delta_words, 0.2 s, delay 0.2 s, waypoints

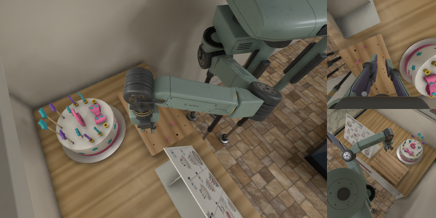R -53 562 223, 0 100 -1, -99 0 -16, 22. Base. Camera 1591, 1 88 47, 100 -1 0

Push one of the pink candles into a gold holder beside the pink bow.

R right 42 down 23 near 1 ccw 6 B500500500
